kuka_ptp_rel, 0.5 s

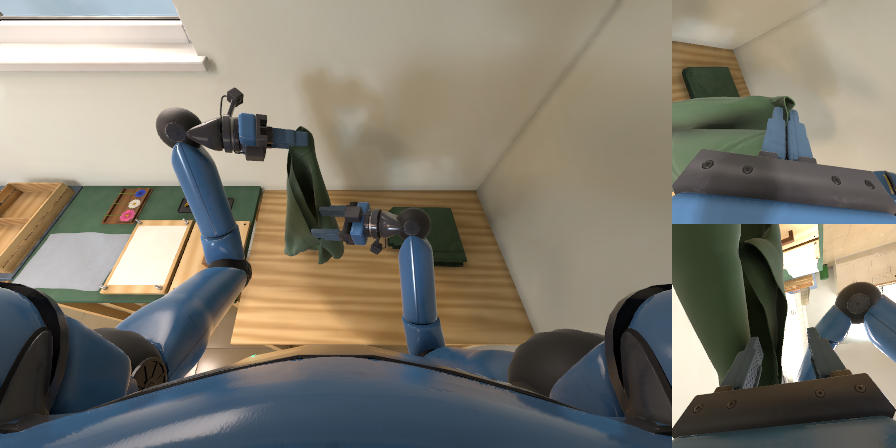R joints -9 -1 131 61 -85 -45, 428 38 1253, 23 92 -31, -97 24 0, 58. L joints 10 32 120 81 -102 -150, 524 75 1427, 20 -94 -26, -47 -33 82, 6. Torso joints 845. Base. Head 0 57. Camera 100 0 1757, 54 0 -84, 0 -100 0

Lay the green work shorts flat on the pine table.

R: PTP_REL {A1 -6.52, A2 1.74, A3 -5.01, A4 -3.93, A5 6.00, A6 -0.20}
R: GRIP(61.1)
L: PTP_REL {A1 -0.08, A2 0.00, A3 0.07, A4 -0.07, A5 0.01, A6 0.06}
L: GRIP(3.4)
